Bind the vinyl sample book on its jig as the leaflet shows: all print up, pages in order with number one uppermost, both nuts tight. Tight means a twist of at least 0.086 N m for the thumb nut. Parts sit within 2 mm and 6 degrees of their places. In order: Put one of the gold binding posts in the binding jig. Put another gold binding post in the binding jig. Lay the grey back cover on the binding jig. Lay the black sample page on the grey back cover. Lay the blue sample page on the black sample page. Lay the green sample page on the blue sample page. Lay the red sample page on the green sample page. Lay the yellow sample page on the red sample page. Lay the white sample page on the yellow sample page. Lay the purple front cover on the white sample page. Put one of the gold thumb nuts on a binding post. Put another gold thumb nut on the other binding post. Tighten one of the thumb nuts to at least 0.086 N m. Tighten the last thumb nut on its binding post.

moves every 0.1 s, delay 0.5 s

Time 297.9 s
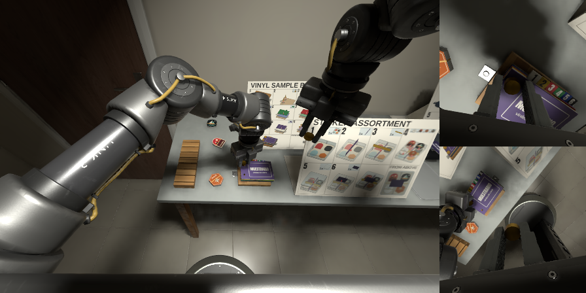C550 R555577320500600500577500436021e611493293 L525646347500600500592500540029e476546320 E500550

L500500500500441500500
L500500499500442500500e499507501
L499500500500441500500e499502501
L500500500500441500500e501500501
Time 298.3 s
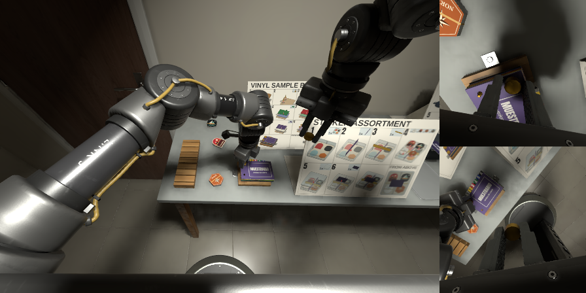C550 R555577320500600500577500436021e611493293 L525646347500600500537500593029e474552322 E500550

L500500499500443500500e500500500
L500499500500442500500e501499501
L500500500500441500500e501499500
L500500500500441500500e501502501
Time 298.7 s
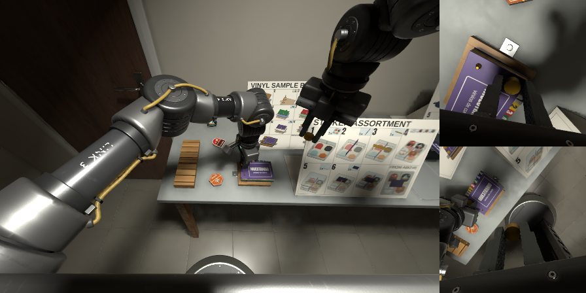C550 R555577320500600500577500436021e611493293 L525646347500600500451500587029e473555322 E500550

L500499500500442500500e500499500
L500500499500443500500e500500500
L500500499500442500500e500500500
L500500500499442500500e501501499
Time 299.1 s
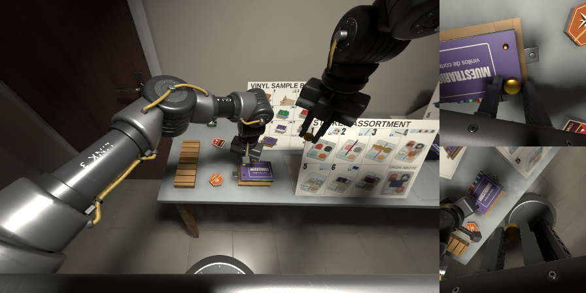C550 R555577320500600500577500436021e611493293 L525646347500600500402500518029e474555322 E500550

L500500500500441500500e501501500
L500500500500441500500e501499501
L499499500500442500500e500498501
L500499500500442500500e500499499
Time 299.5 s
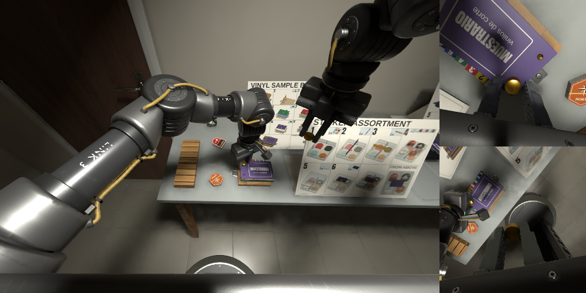C550 R555577320500600500577500436021e611493293 L525646347500600500424500435029e473556322 E500550

L500500499500447500471e500502500
L500500499500466500500
hold
L499500500500498500500
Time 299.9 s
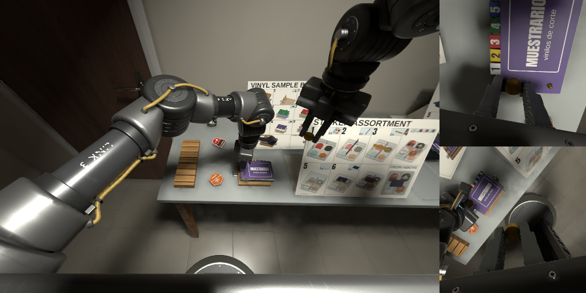C550 R555577320500600500577500436021e610492293 L525645347500600500503500400029e474555322 E500550

hold
hold
hold
hold
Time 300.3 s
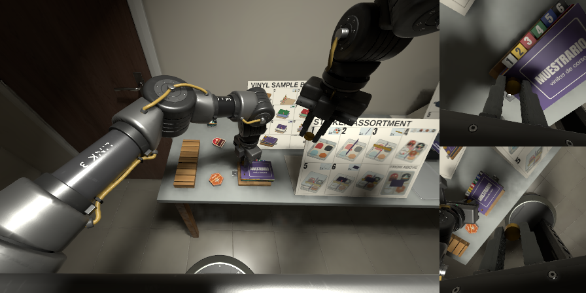C550 R555576320500600500577500436021e611492293 L525645347500600500552500414021e474556322 E500550

L499500500
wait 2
L498500500500525500500
L499500500500549500500e502486498
L499500500500557501500
L499500500501558501500
L499499500501558500500e501490499
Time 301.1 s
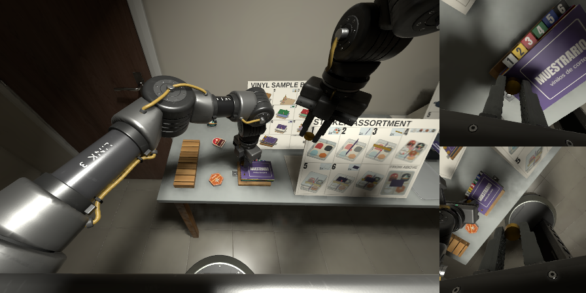C550 R555576320500600500577500436021e610492293 L525645347500600500552500414021e473556322 E500550

L499500500500558500500e500495501
L499500500500557500500e500499500
L499499500500558500500e500500500
L499499500500558501500e502499500
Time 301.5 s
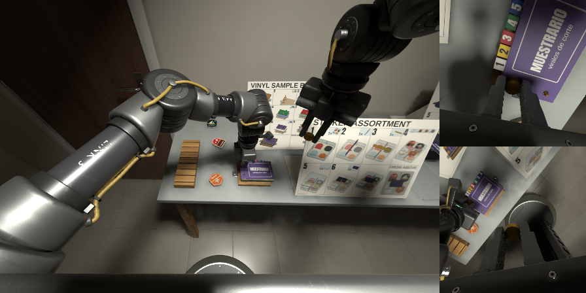C550 R555577320500600500577500436021e611493294 L525646347500600500497500400021e474552322 E500550

L499500500501558501500e503498498
L499500500501557500500e499499501
L499500500500558500500e499502501
L499500500500558500500e499501501
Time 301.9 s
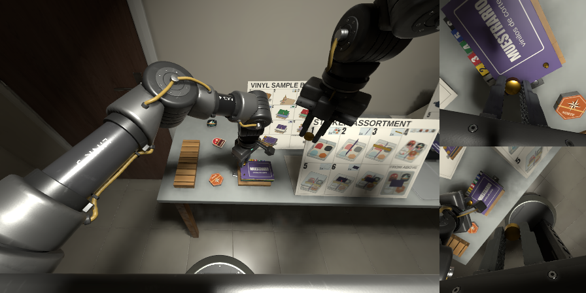C550 R555577320500600500577500436021e611492293 L525645347501600500421501439021e474549322 E500550

L499500500500558500500e500500500
L499500500500557501500e502500500
L499500500501558501500e502499499
L499500500500558500500e500498501
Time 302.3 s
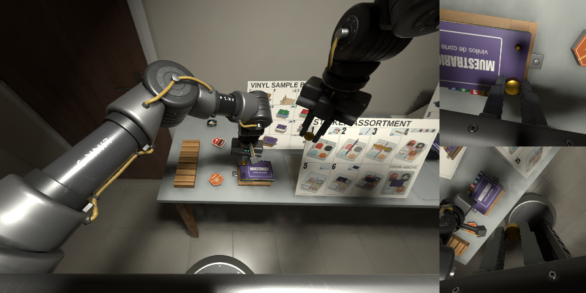C550 R555577320500600500577500436021e610493293 L525646347501600500405500532021e474549322 E500550

L499500500500557500500e499500501
L500500500500557500500e500501501
L500500500500558500500e500501501
L500500500500559500500
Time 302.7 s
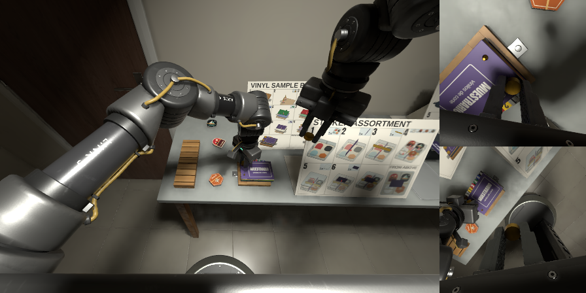C550 R555577320500600500577500436021e610493293 L525646347500600500465500594021e475549321 E500550

L500500499500555501510
L499500499500533501508
L499500499500512500500
hold
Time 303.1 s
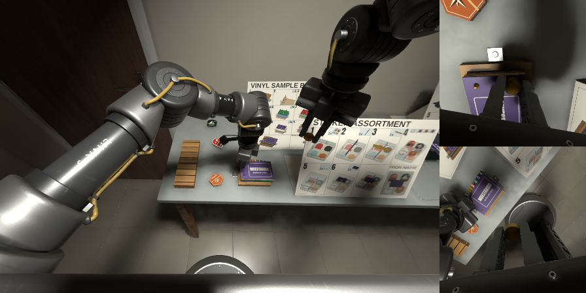C550 R555577320500600500577500436021e611493293 L525646347501600500539500592021e475549321 E500550

L500499500500496500500
L501499500500475500500
L501500500500453500500
L500500500500443500500
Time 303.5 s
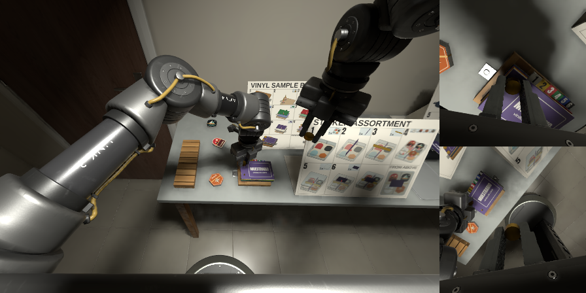C550 R555577320500600500577500436021e610492293 L525646347500600500591500542031e476546321 E500550

L499500500500442500500
L499500500500442500500
L500500499500441500500
L500500500500442500500e499509501
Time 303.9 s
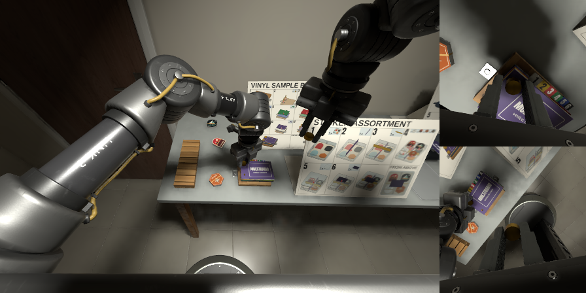C550 R555577320500600500577500436021e611492293 L525645347500600500584500555029e476547321 E500550

L500500500500441500500e500502500
L500500500500442500500e501499500
L500500499500443500500e500501500
L500500499500441500500e499501499
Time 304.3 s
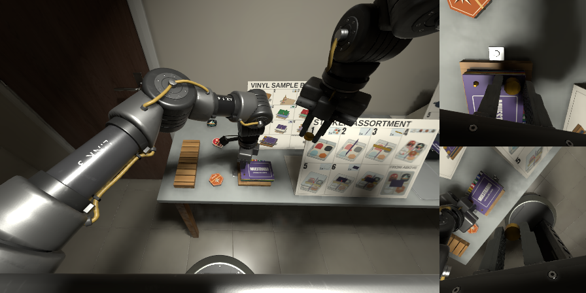C550 R555577320500600500577500436021e611492293 L525645347500600500501500600029e473555322 E500550

L500500500500442500500e500501499
L500500500500442500500e501500500
L500500500500442500500e500499499
L500499500500441500500e501498500
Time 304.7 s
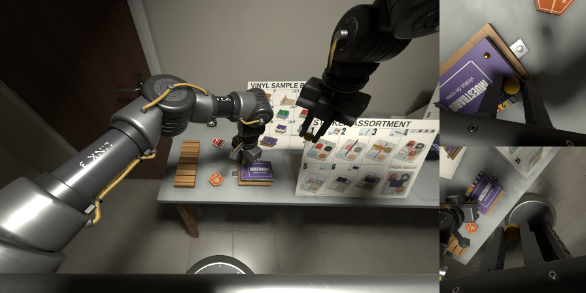C550 R555577320500600500577500436021e611493293 L525646347500600500430500572029e473555322 E500550

L500499500500442500500e500500499
L500500500500442500500e500501499
L499501499500441500500e499501500
L499500500500442500500e499500500
